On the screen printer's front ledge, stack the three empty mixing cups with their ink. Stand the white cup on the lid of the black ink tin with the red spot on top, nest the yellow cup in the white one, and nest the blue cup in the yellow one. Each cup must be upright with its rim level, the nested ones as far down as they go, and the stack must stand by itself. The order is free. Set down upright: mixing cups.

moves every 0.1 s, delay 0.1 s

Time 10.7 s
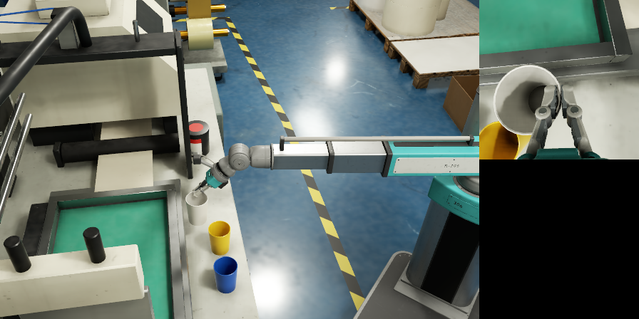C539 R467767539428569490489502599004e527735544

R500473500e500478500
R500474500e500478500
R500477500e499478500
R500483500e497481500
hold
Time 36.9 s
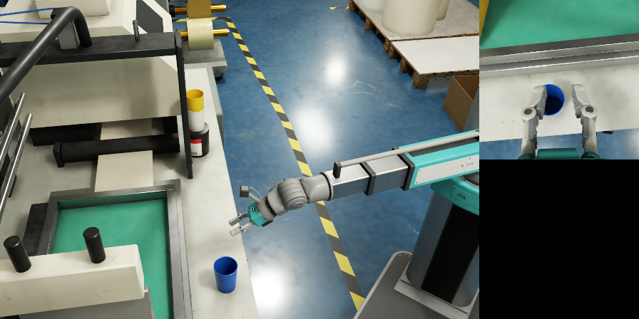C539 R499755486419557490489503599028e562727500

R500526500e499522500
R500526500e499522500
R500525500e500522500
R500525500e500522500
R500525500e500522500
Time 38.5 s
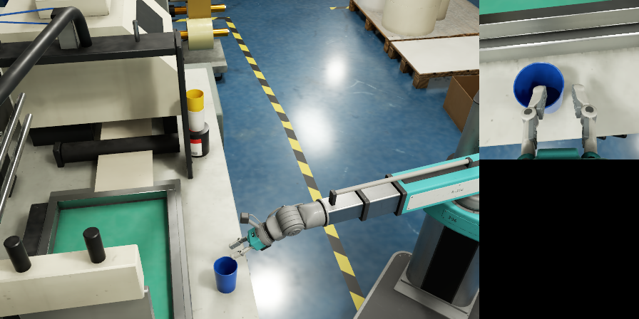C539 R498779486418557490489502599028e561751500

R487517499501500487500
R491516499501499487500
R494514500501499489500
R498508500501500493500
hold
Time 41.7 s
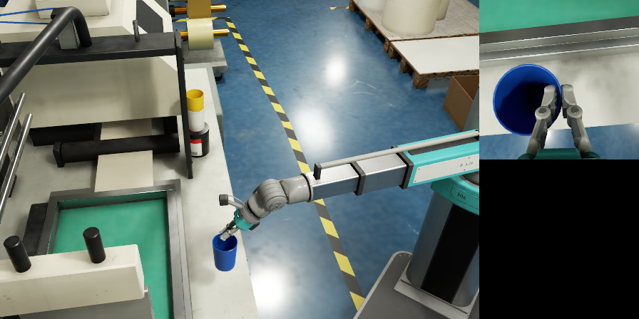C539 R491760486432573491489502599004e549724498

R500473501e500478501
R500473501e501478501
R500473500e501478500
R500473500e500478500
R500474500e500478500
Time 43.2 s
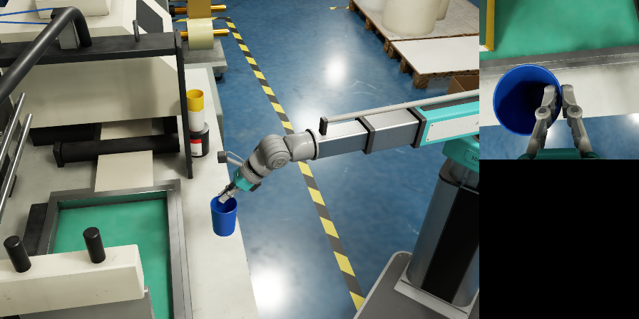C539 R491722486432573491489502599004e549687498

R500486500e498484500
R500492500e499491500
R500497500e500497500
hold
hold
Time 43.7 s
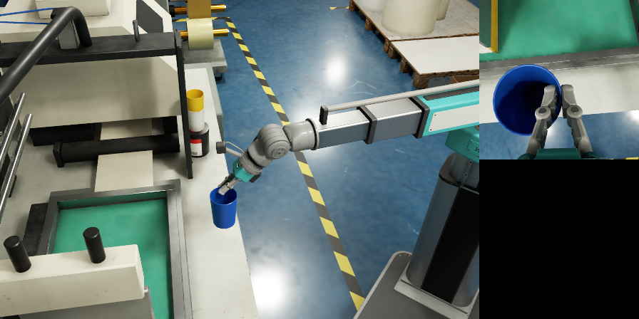C539 R491716486434574491489502599004e548679498

R500499510500501500500
R499499521500502500500
R499500534500503500500
R498500543500504500500
R498500550500504500500
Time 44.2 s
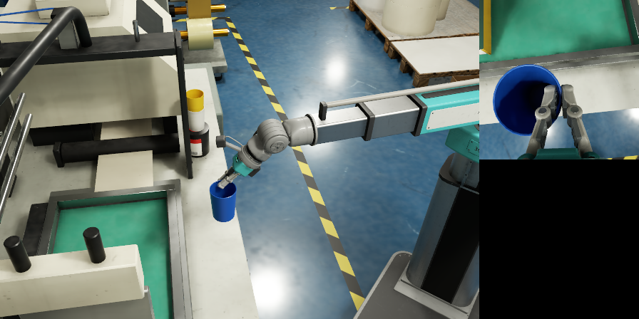C539 R491716494433574493492502600004e548679505

R498499554500505500500
R498499556500505500500
R498500556500505500500
R498500556500505500500
R498500556500506500500
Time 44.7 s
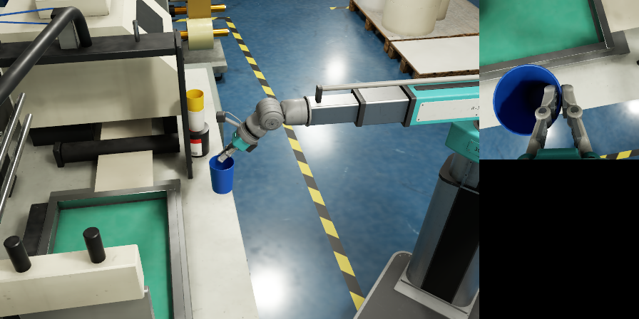C539 R489716523433574498500503600004e548680527

R497499556501506500500
R497500555501505500500
R497500555500505500500
R496500556500505500500
R496499556500506500500
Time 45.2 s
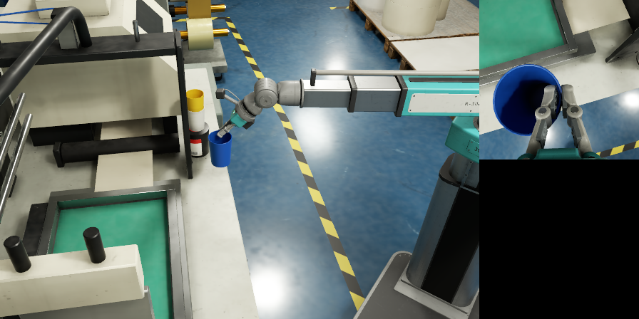C539 R488716552433574504509503600004e546680550

R496500555500506500500
R495500555500505500500
R494500555500505500500
R494500555501505500500
R494499555501505500500
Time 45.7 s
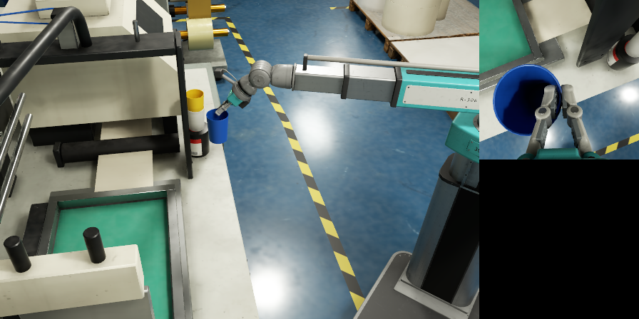C539 R485716583434574510519503598004e543680574

R492499555500505500500
R491500555500506500500
R489500554500506500500
R488499554500505500500
R487499554500505500500
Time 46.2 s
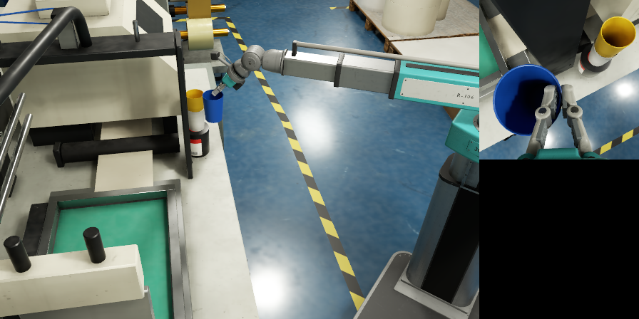C539 R480716612435574517528503596004e537680597

R485500553500505500500
R481500552500505500500
R479499551501505500500
R477499546501505500500
R477499540500505500500
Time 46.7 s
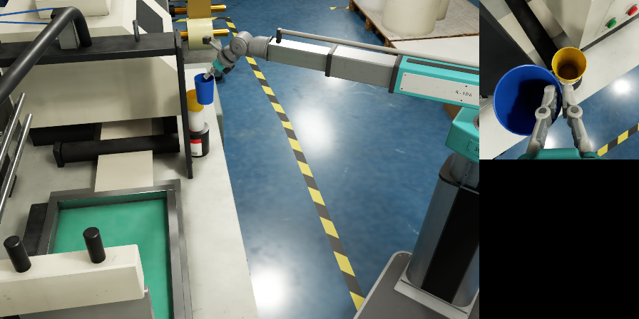C539 R471716641437574522536503593004e526680620

R479499530500504500500
R484500521
R492499510500501500500
hold
R500499499
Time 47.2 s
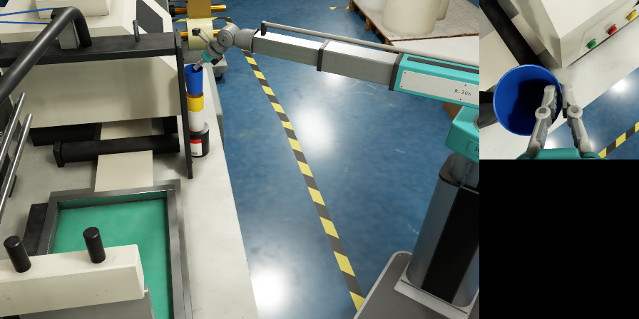C539 R462716655438574526541503591004e515680632

hold
hold
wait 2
R499500499
hold
hold
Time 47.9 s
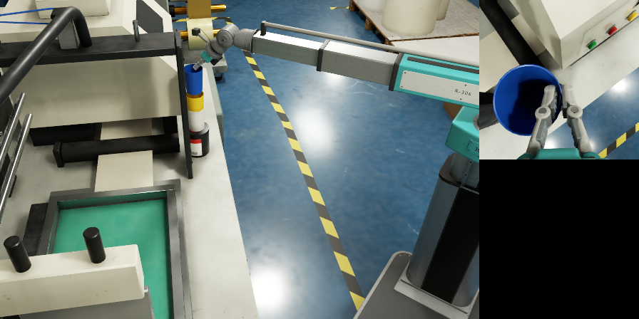C539 R461716655438574526542503591004e515680632

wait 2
R500505500e500505500
R500513500e500513500
R500521500e499520500
R500524500e499522500
R500523500e500523500
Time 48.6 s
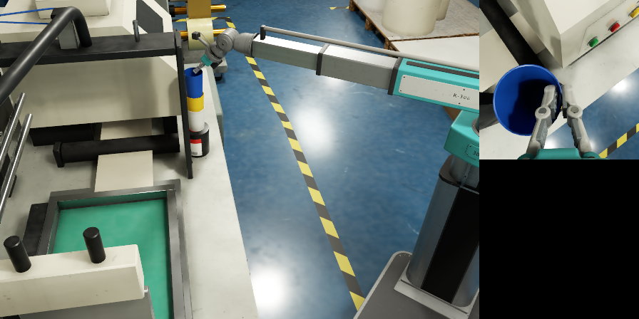C539 R461721655438574526542503591004e515684632

R500517500e500518500
R500508500e500509500
hold
hold
R500500499500500500522
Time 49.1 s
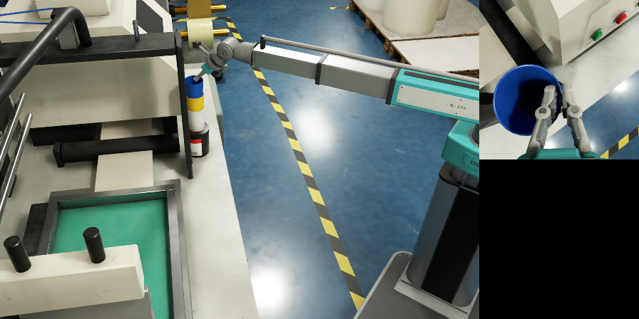C539 R461728655438574526542503591004e515692632

hold
hold
hold
hold
hold
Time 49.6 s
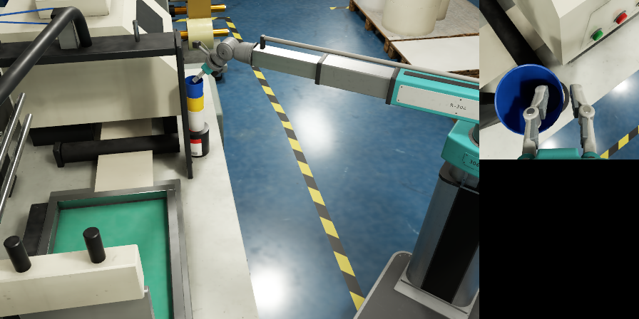C539 R461728655438574526542503591028e515692632

hold
R501495500502500504500
R503489499504500508500
R507484496505500511500
R512482494506501512500
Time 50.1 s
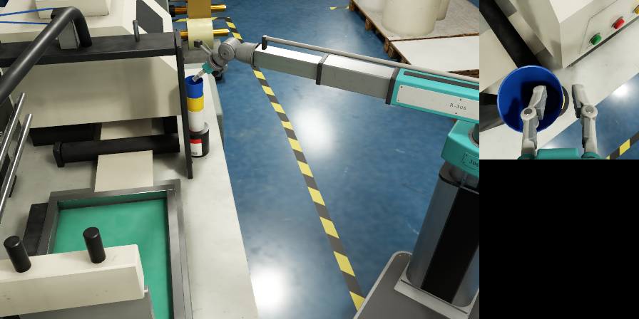C539 R462726655434570528542503591028e517692631

R518485491505501510500
R524489489503500507540
R530494486501500504540
R535497484501500502540
R537499482500500500539
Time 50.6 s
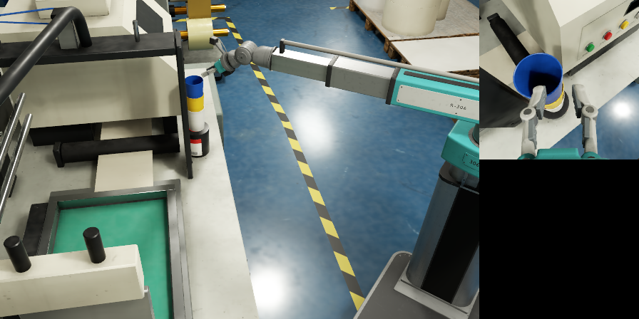C539 R473719650425557533542503591031e533692623

R536500483500500500500
R530500487
R522500490
R511500494
hold
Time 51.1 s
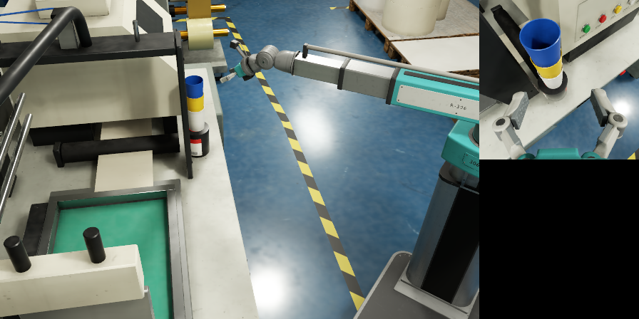C539 R490719642424556533542503591069e550692615

hold
hold
hold
hold
hold
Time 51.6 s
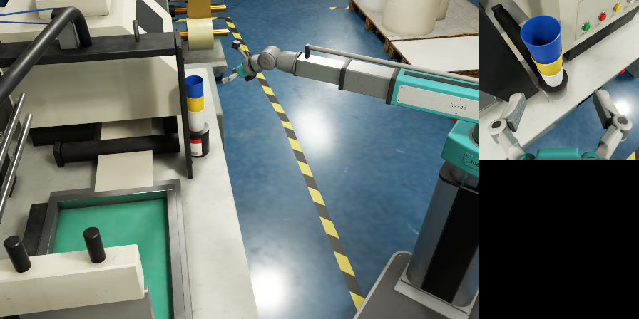C539 R490719641424556533542503591070e551692615

hold
hold
hold
hold
hold
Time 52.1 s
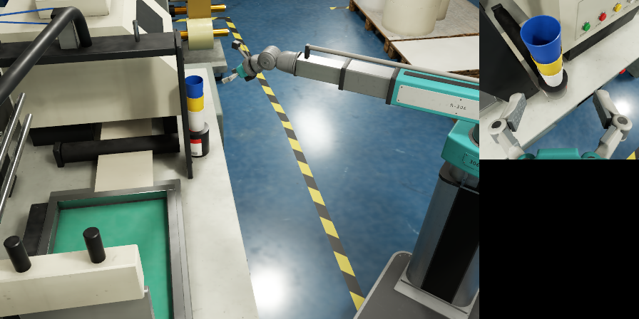C539 R490719641424556533542503591070e551692615

done
